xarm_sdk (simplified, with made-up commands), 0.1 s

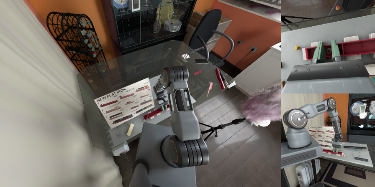R 380 49 38, -52 -43 -74, -64 77 0, 20. Base. Head 12 58. Camera 7 181 828, 52 11 -85, 21 -98 0
arm.set_servo_cartesian([380.3, 48.5, 37.6, -180.0, -42.1, -140.3])
arm.set_gripper_position(184)
base.move(0.0, 0.0, 0.0)
head.move(11.9, 58.0)

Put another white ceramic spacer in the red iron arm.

arm.set_servo_cartesian([380.9, 48.7, 52.7, -180.0, -42.1, -140.6])
base.move(0.2, 0.0, 0.0)
